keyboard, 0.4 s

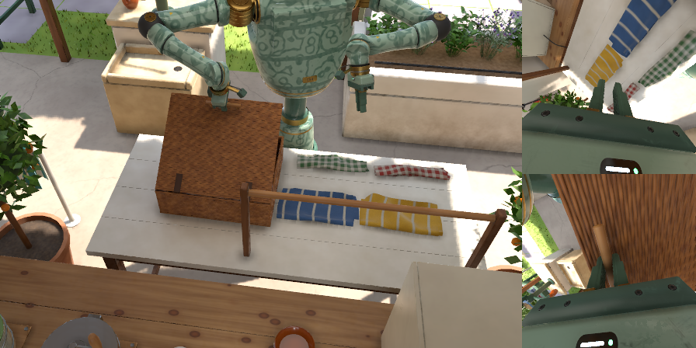R -137 1124 1394, 6 93 37, -13 37 -92, 14. L 349 1076 1318, 12 90 -42, -24 44 87, 16. Base. Camera 1474, 0 73 68, 100 0 0

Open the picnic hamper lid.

R> a4 r22 s19 k4 x2
